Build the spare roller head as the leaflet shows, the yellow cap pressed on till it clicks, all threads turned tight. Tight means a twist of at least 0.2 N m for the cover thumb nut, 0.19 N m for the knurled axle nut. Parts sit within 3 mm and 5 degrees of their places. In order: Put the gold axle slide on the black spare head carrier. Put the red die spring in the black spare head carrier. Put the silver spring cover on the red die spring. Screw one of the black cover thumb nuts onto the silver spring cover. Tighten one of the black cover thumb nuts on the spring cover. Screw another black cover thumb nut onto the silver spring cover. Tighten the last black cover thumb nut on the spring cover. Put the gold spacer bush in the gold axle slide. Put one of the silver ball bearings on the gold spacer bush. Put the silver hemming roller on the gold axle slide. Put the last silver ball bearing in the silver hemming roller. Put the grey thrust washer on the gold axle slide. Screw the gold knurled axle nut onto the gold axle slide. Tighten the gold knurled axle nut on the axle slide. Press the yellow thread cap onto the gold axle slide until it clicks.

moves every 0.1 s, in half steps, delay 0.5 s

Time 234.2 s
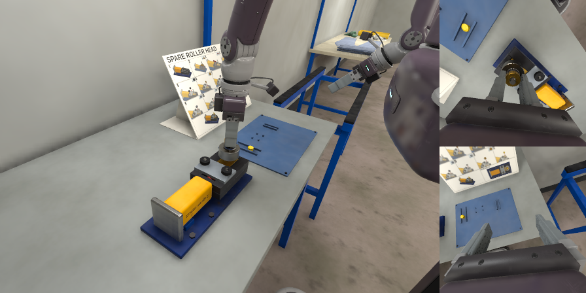C533 R604563452448573544565500576094e635453427 L513584382500600499483500401031e529464355

L501498496502608501500
L501498496502608501500
L501498498499608502500
L501498498499608502500
L501498498500608500500
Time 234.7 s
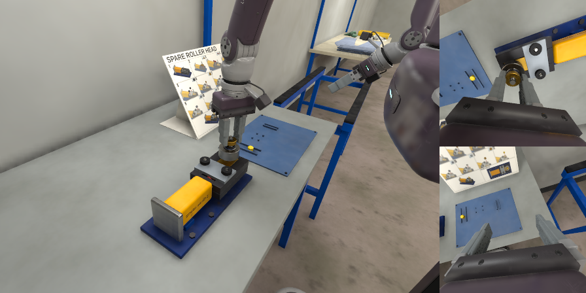C533 R604563452448573544565500576094e635453427 L513584382500600500406500465031e529464355

L501498498502606501500
L501498498502606501500
L501498498499608502500
L501498498502608501500
L501498498502608501500
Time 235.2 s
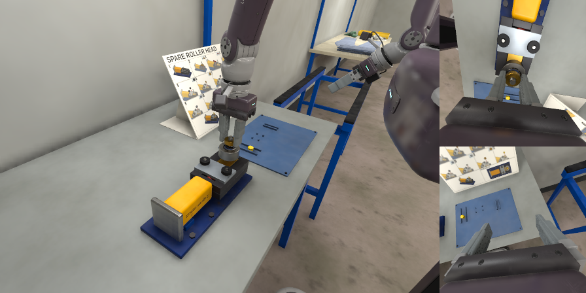C533 R604563452448573544565500576094e635453427 L513584382500600500423501563031e529465355

L501498498502608501500
L501498498502598501500
L501498498502560501500
L501498498500520500500
hold
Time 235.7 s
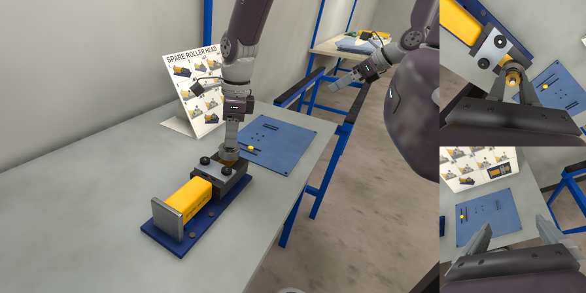C533 R604563453448573544565500576094e635453427 L513584382500600500516500599031e529465355

hold
L501498496502466501510
L501498496502432501507
L501498498501410498500
L501498498501398498500
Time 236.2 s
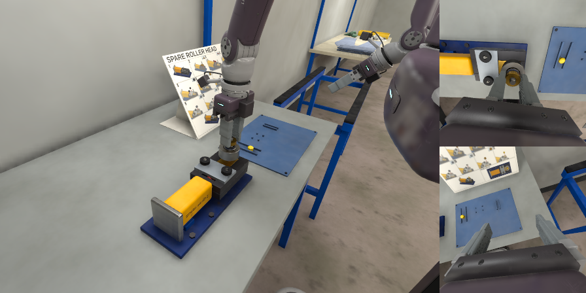C533 R604563452448573544565500576094e635453427 L513584382500600500568500574031e530465355

L499500496500394500500
L499500496498394499500
L501498496500392500500
L501498498500392500500
L501498498501392498500
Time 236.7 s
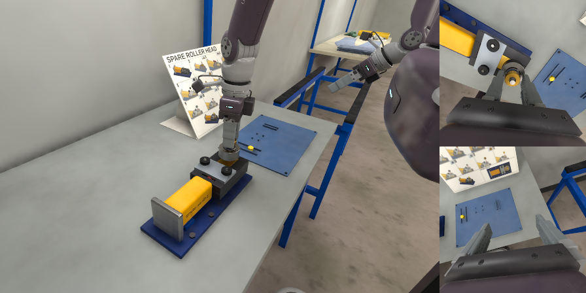C533 R604563453448573544565500576094e635453427 L513584382500600500519499598038e530465354

L501498498501394498500
L501498496500394500500
L501498496500392500500
L501498498500392500500
L499498497501394498500
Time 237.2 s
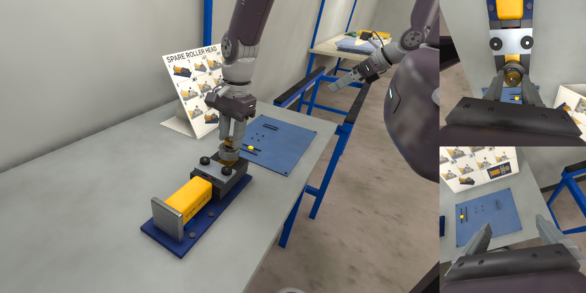C533 R604563453448573544565500576094e635453427 L513584382500600500425500566038e530465354

L501500498501394498500
L501500496500392500500
L501498496500392500500
L501498498500392500500
L501498498500392500500
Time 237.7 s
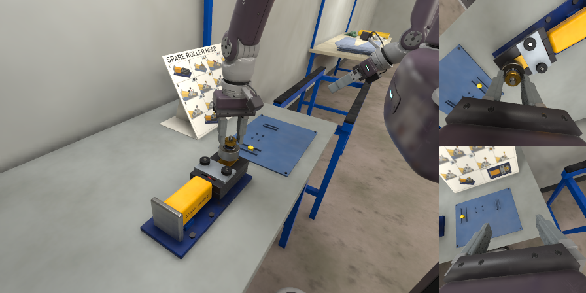C533 R604563453448573544565500576094e635453427 L513584382500600500405500469038e530465354

L501498496503394499500
L501498496503394499500
L499498497500392500500
L499498497500392500500
L501498498500394500500
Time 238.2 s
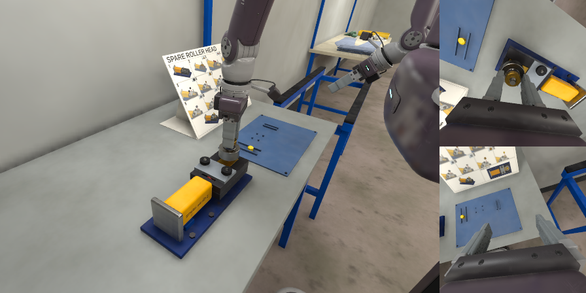C533 R604563452448573544565500576094e635453427 L513584382500600499480499402038e530465354

L501498498500394500500
L501498498500392500500
L501498496500392500500
L501500496502400501500
L501500496502440501500
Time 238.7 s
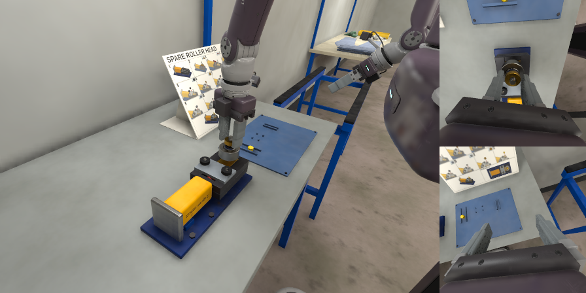C533 R604563453448573544565500576094e635453427 L513584382500600500581500441038e530465354

L501498498500480500500
hold
hold
hold
L499498496500534500483
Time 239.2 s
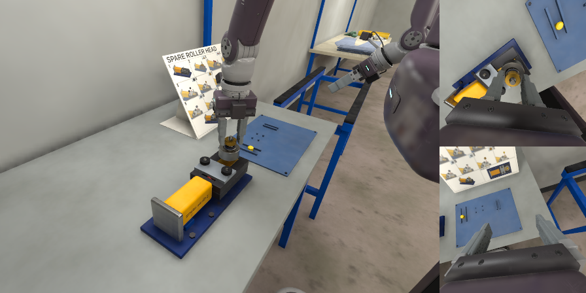C533 R604563453448573544565500576094e635453427 L513584382500600500597500523038e530465354

L499498496500570500500
L501498496500590500500
L501498496500602500500
L501498496500606500500
L501498496500608500500
L501498496500608500500
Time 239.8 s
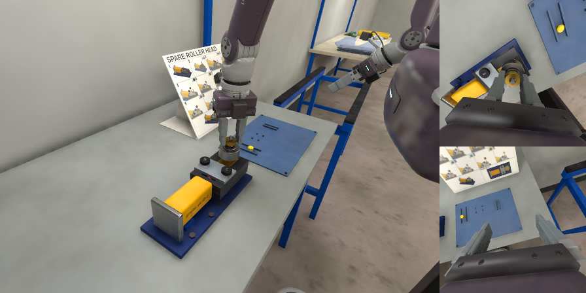C533 R604563453448573544565500576094e635453427 L513584382500600500599500516031e530465354

L499498497500608500500
L499498497500608500500
L499498497502608501500
L499498497502606501500
L501498498502606501500
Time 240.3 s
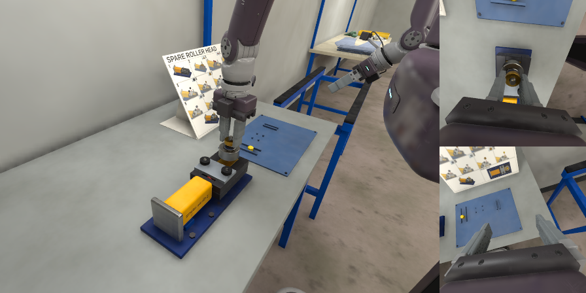C533 R604563453448573544565500576094e635453427 L513584382500600500570500428031e530465354

L501498498501608503500
L501498498502608501500
L501498498500608500500
L501498498500608500500
L501498498500606500500
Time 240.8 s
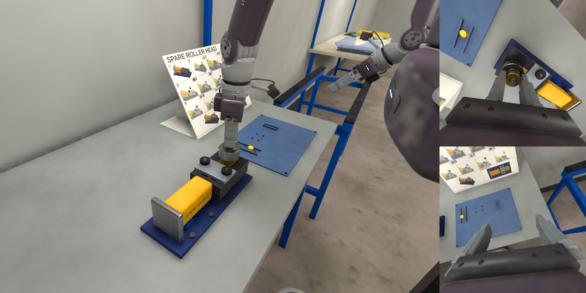C533 R604563453448573544565500576094e635453427 L513584382501600500473500404031e530465354

L501498498499606502500
L501498498502608501500
L501498498502608501500
L501498498499608502500
L501498498499608502500
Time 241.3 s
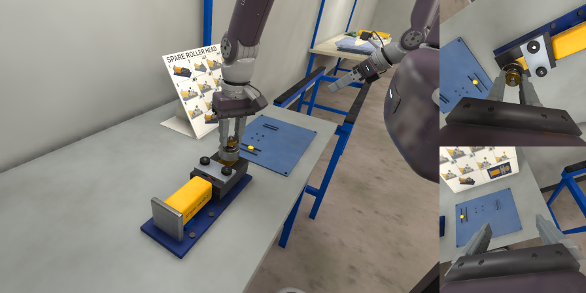C533 R604563452448573544565500576094e635453427 L513584382500600500403500475031e530465354

L501498496502608501500
L501498496502606501500
L501498498502606501500
L501498498502608501500
L501498496502608501500
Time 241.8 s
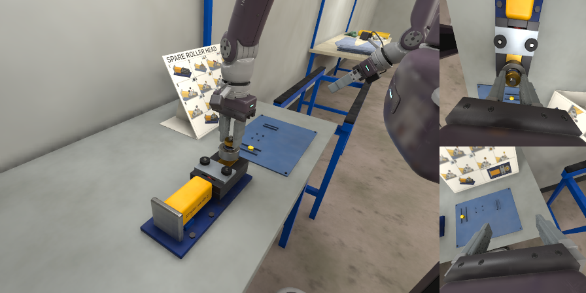C533 R604563452448573544565500576094e635453427 L513584382501600500430501571031e530465354

L501498496502600501500
L501498496502560501500
L501498496502520501500
hold
hold
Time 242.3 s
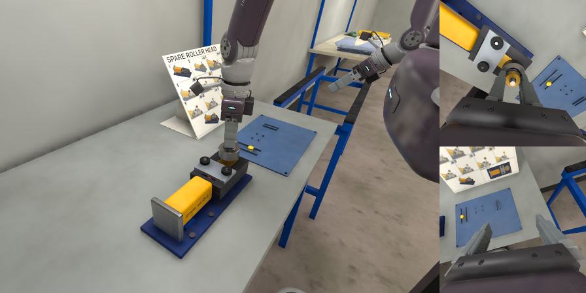C533 R604563453448573544565500576094e635453427 L513584382500600500536500593031e530465354

L501498496501466498510
L501498496501430498506
L501498496500410500500
L499498497500398500500
L500498500501394498500
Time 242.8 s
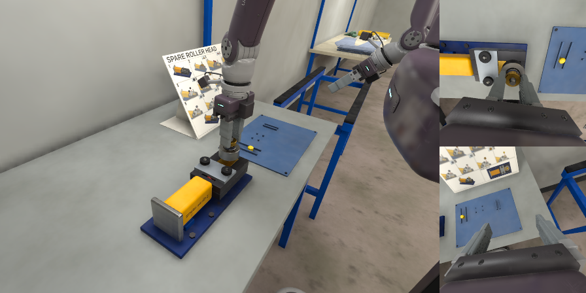C533 R604564453448573544565500576094e635453427 L513584382500600500568500573031e530465354

L501498498501392498500
L499500497500392500500
L499498497500392500500
L501498496500394500500
L501498496500394500500
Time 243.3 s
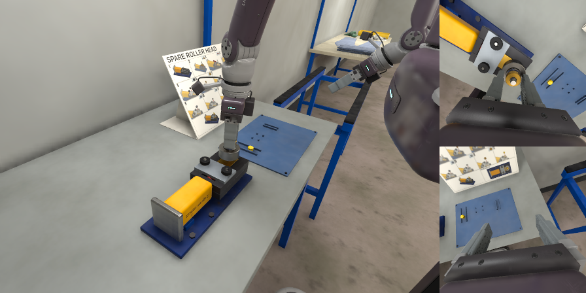C533 R604563452448573544565500576094e635453427 L513584382500600500509500600037e530465354

L501498498500392500500
L501498498501392498500
L501500498501392498500
L501498496500394500500
L501498496500394500500
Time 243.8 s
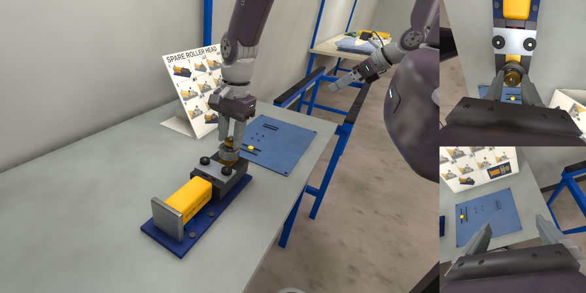C533 R604563453448573544565500576094e635453427 L513584382500600500419500558037e530465354

L501498498500392500500
L501498498500392500500
L501498496501394498500
L501498496503394499500
L499500497500392500500
